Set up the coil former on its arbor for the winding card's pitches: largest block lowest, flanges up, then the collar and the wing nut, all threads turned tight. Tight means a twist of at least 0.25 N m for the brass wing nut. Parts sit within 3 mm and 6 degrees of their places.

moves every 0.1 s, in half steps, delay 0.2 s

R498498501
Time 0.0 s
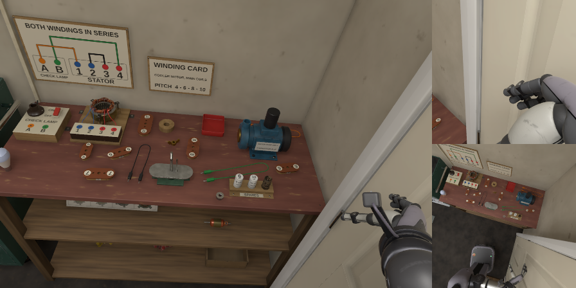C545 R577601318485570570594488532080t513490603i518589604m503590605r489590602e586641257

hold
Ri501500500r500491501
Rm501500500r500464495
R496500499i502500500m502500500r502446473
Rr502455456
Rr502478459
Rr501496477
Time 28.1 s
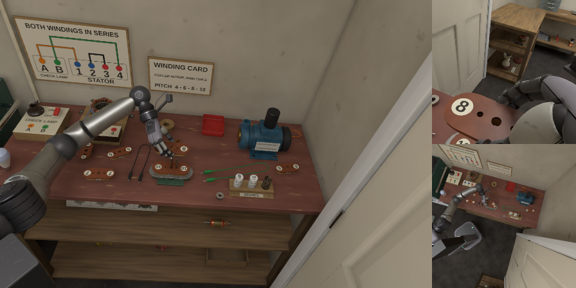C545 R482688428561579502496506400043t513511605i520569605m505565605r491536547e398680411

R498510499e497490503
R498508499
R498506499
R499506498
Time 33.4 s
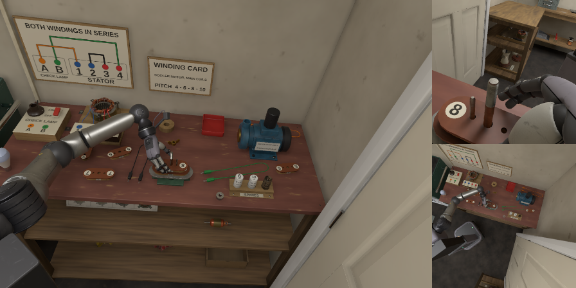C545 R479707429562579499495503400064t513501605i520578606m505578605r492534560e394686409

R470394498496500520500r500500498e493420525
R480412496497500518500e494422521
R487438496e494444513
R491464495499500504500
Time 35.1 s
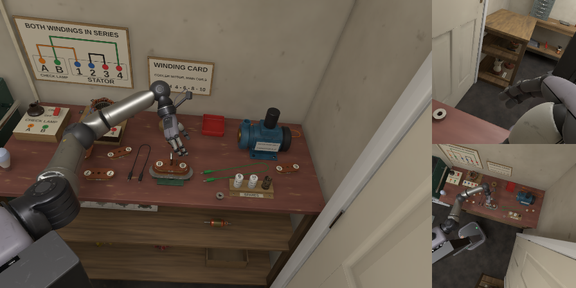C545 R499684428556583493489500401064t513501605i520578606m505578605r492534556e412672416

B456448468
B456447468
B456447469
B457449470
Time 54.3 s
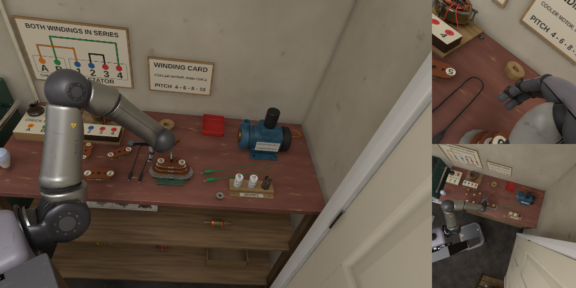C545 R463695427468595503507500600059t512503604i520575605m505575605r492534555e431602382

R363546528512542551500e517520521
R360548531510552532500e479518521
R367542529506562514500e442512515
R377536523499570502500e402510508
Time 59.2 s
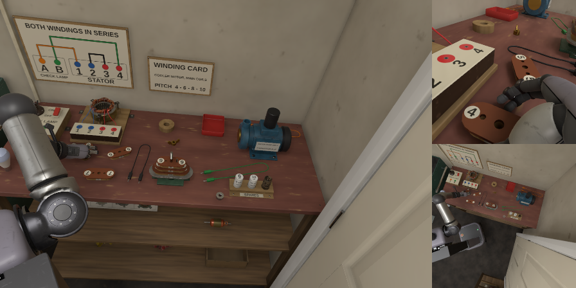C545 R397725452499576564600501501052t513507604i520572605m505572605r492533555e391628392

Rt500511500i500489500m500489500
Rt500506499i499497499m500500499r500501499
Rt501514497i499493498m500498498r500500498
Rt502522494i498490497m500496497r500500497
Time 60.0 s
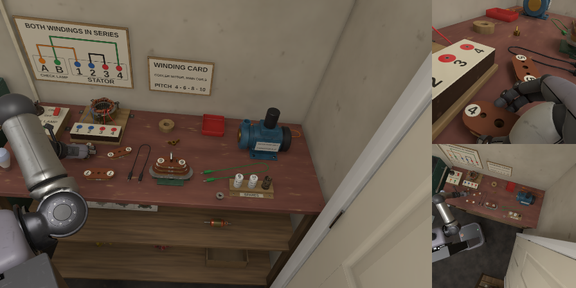C545 R397726452499577564600500501033t513516604i520564605m505560605r491534553e391629392

R562424480504532499500r500500498
R589422471509546498500t501515497r500500498
R610426465513558497500t502516497i499489498r500501498e539452486
R621432462518570495500t502517497r500501498
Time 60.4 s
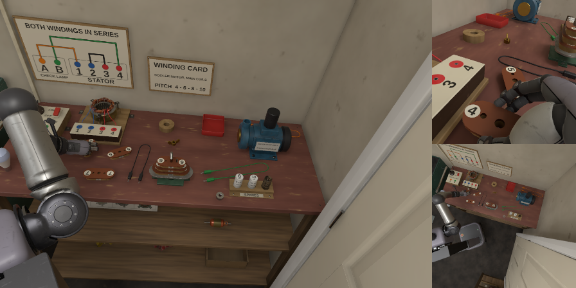C545 R401719451503576565600500495033t512516604i520563605m505560605r491534551e395622391

R621434462519576491500t503519496i498488498m500494498r500501498
R621436463515580490500t503521495i498487498m500493498r500501498
R620436465510582493500t503522494i498486497
R621436468503582497500r500501499
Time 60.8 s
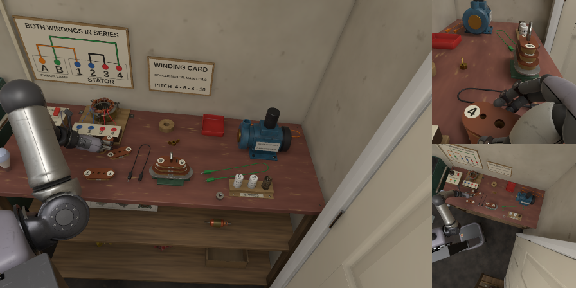C545 R419707446526571565593500463033t512516604i521563605m505560605r491535549e401615389

R622438466498582501500t502519495i499488497m500494498
R626438467493582509500t502516497m500495499
R628440468492580512500t502515497i499489498m500496499
R635446465494576515500
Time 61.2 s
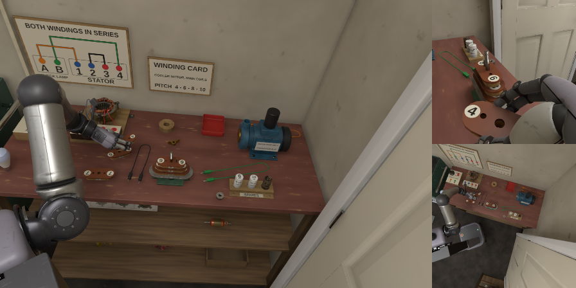C545 R443696440558567547563500422033t512516604i520563606m505560605r491536547e412612391

R637454464496570515500e599500503
R633468465497560512500t503517496i498489498m501495498
R619484467498550506500t503519496i498488498m501494498
R591506474499536502500t503516497i498489498m500496498
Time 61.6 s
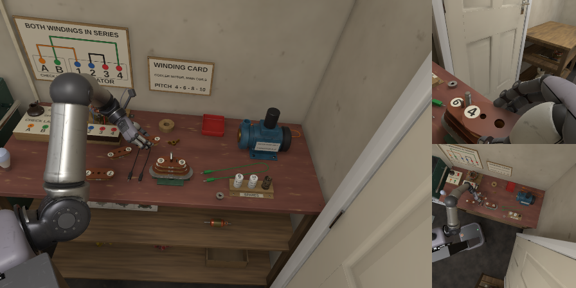C545 R465687434566573516524500403033t512516604i521563605m505560605r491536547e430610392

R561520482500522500500t502517497m500495499
R532520490t502519496i498487497m500494498
R512512493t502516497i498489498m500496499
hold
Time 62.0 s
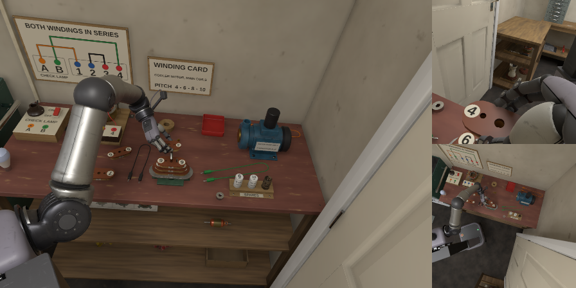C545 R481686429566576500501500400033t513516604i520563605m505560605r491536547e440613394

Ri499489498
hold
hold
R498500499501500502500
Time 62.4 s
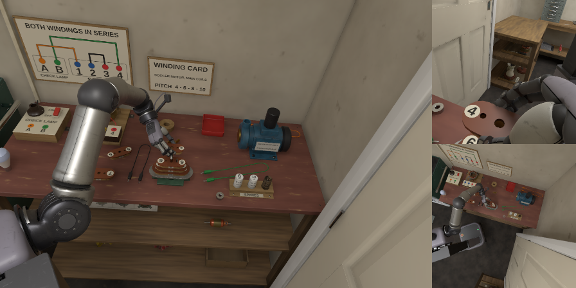C545 R483688428566575498498500400033t513516604i520563605m505560605r491536547e441614394

R498504499504502507500
R498506499506502508500
R498508499
R498508499
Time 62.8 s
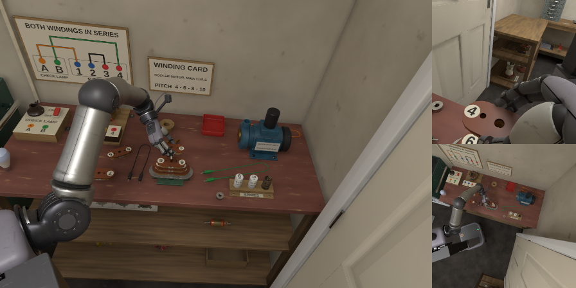C545 R483689428564577499498501400033t513516604i520563605m505560605r491536547e442614394

R498506499
R499506498
R499506498
R499510498
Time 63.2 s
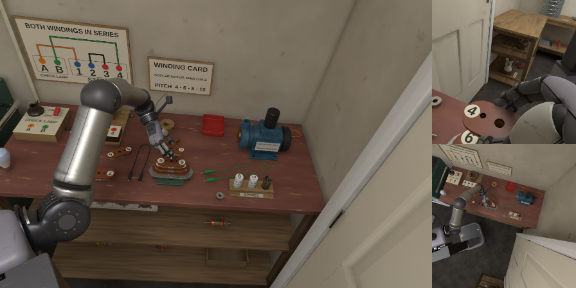C545 R483690429563578500497502400033t513516604i520563605m505560605r491536547e443614394

R498512499
R499512498
R499512498
R499512498
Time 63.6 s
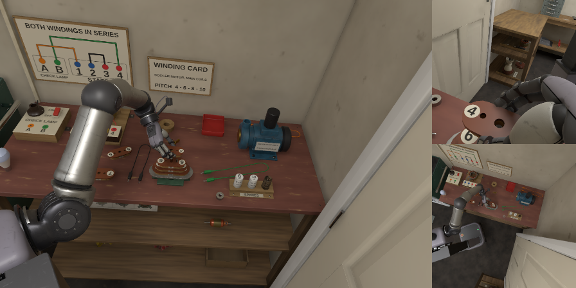C545 R483692429563578500497502400033t513516604i520563605m505560605r491536547e443615395

R499514498
R497512497503500497500
R495512495506500493500
R493510494508500492500
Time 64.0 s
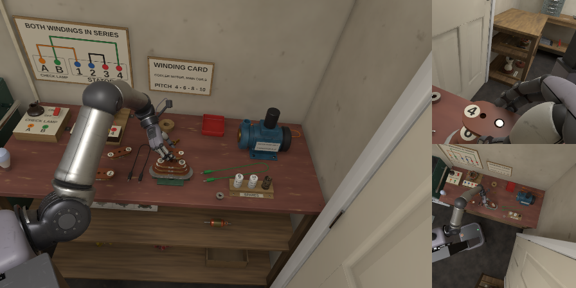C545 R483695429563578500497502400033t513516604i520563605m505560605r491536547e443616395

R493510494
R495512496
R497514497
R497514497t502519495i498487497m500495498
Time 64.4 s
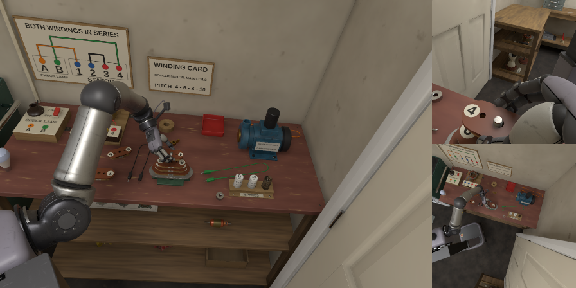C545 R483697428566575503498506400033t513516605i520563605m505560605r491536547e442616396

R497512497t502521495i498486497m500494498
R498512499497500503500t502522494m500493498
R500512500495500505500
R501512502493500509500
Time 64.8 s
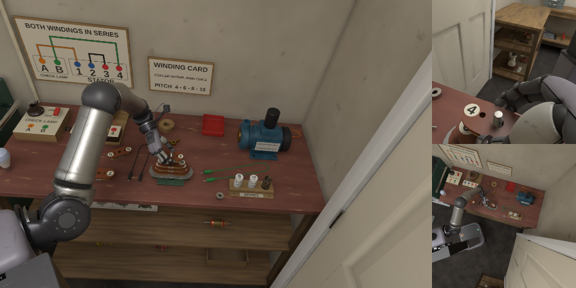C545 R483699428566575503498506400033t514516604i520563605m505559605r491536547e442617396

R501510502494500507500
R502508501t500515497i499489498m500497499
R500506500
R500504500
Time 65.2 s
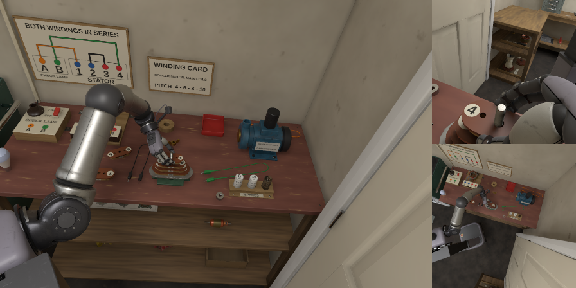C545 R483701428563578500497502400032t514516604i520563605m505559605r491536547e443620398

Rm500496499
hold
hold
Rt501508499i499494499m500498499
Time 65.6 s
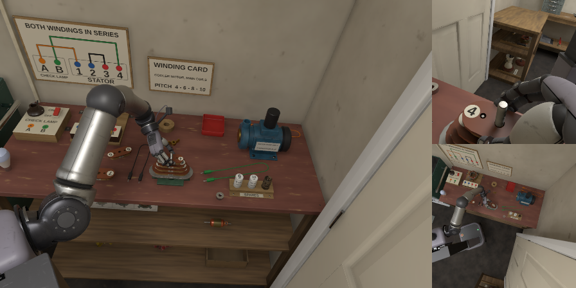C545 R483702429563578500497502400033t512516604i520563605m505560605r491536547e444621398

Rt500499500i500499500m500499500
Rt500498500i500501500m500501500
Rt500497500i500503500m500503500
Rt500497500i500504500m500504500
R499500498t500493500i500508500m500510500r500500502
Rt500493500m500510500r500497504
Ri500504500r500499505
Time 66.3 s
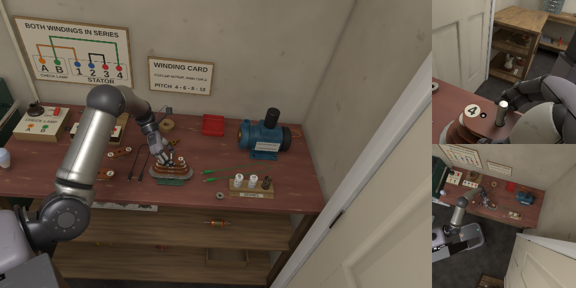C545 R483702429563578500497502400039t512513604i520567606m505563605r491536547e444621398

Rt501498500m500503500r500497507
Rr500500508
Ri499500500r500500508
hold
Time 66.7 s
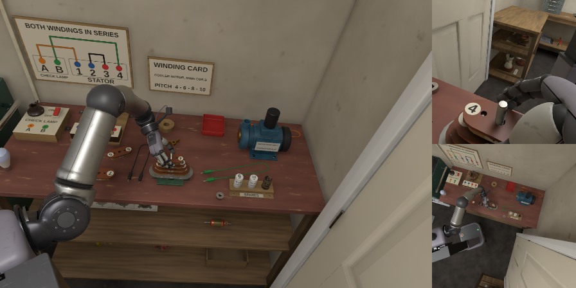C545 R483702429563578500497502400053t512506604i521573606m505572605r491534552e444621398

R494490498500498500500
R484472499501496498500r500501501
R494448500500488492500r500500499
R521428500500476485500r500500497
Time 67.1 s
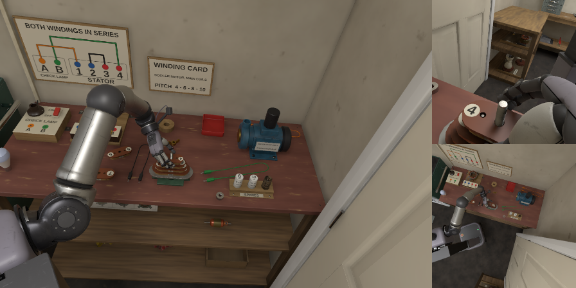C545 R483702429562578500498502400053t513506604i520573606m505572605r491534559e444621398

R565434489500462477500r500500496e478452467
R605462474504448472500
R629500455504438472500
R634536438503432482500
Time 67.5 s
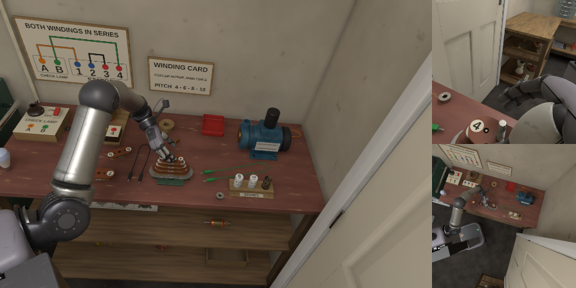C545 R486693429567574508509502400053t513506604i520573606m505572605r491534557e441614394

R623562425500434492500
R604582413499438498500
R581592405498448499500e483560553
R559594400498464501500e505572555
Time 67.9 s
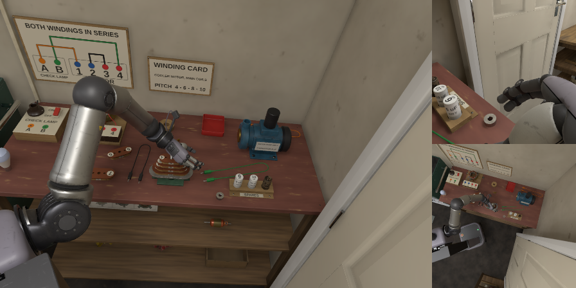C545 R505694423570565530539501408053t513506604i520573606m505572605r491534555e440610391

R543590408499480502500e539568540
R530576430
R521558456
R512532480500498500500
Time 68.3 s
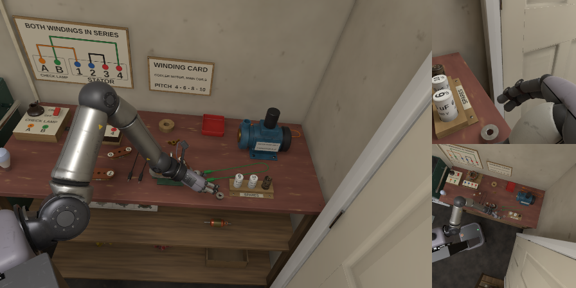C545 R519710408559564549564499423053t513506604i520573606m505572605r491534555e441620399

R502514492500498500500
hold
hold
hold
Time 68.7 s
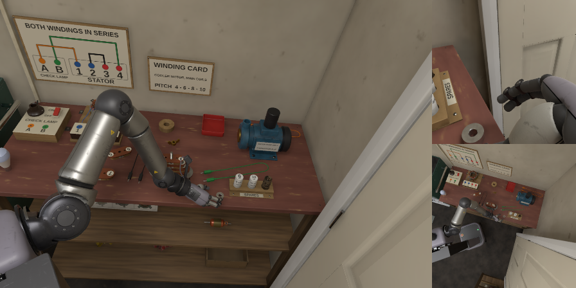C545 R522718403558564550565500424053t513506604i520573606m505572605r491534555e448625400

hold
Rt500499500i500501500m500498499
Rt500494500i498507500m499484493
Rt500488500i495512500m499470478
Rt500485499i494514498m500468466
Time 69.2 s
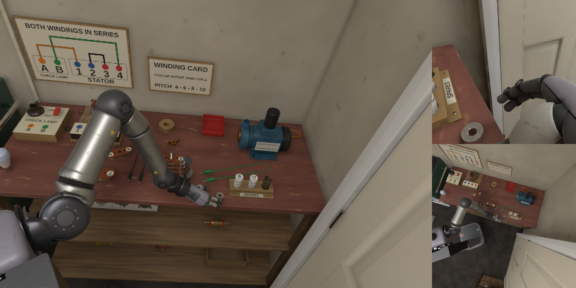C545 R522718402558564550565500424053t513506604i520573606m505571605r491534555e448625400

Rt500488499i495510498m501480465
Ri498504499m500492478
Ri499503499m501499491
Rm500500496
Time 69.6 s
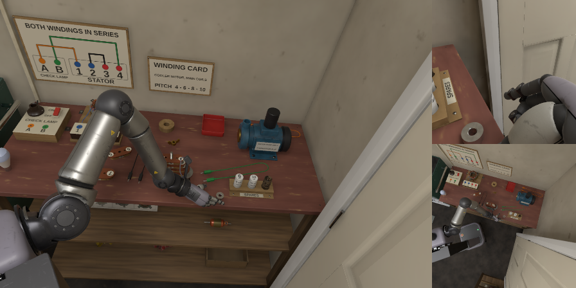C545 R522718402558564550565500424058t513491604i514587605m505537569r491534555e448625400

Rt500505501i499499500
R504502501t500515501i499490501
R507504504t500515501i500489501
R512510510t500512500i500485501
R517514513t500510500i500487500
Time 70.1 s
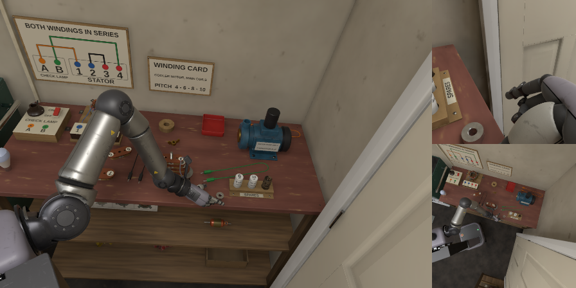C545 R522718403558564550565500424057t513492604i513588604m505537562r491534555e448625400

R518520516t500505500i500493501
R520522516i500499500
R518526518t500503500i500497500
R517528515t500511499i501488499m500500499r500500498
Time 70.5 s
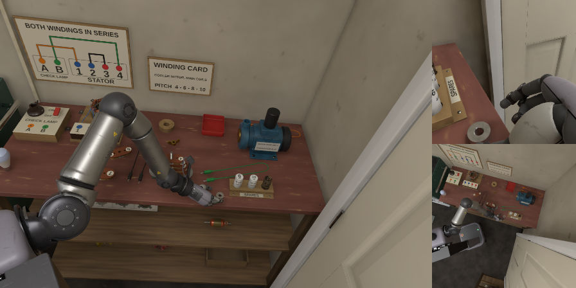C545 R525720405558565550565500424031t513509605i513570605m505537562r491534555e450628401

R513526512t499500500i500499500m500499500r500499500
R510524507t500499500i500501500
R505518504m500500501r500500501
R503512503
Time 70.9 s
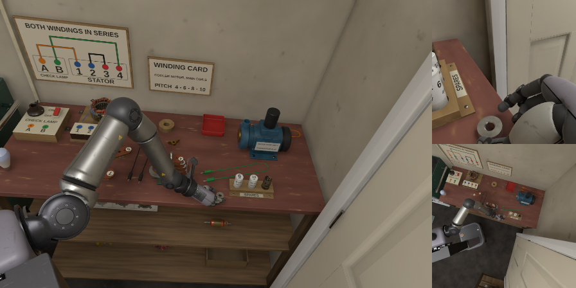C545 R528725407558564550565500424022t513516604i513563605m505537562r491534554e453632402

hold
hold
R498500499
hold
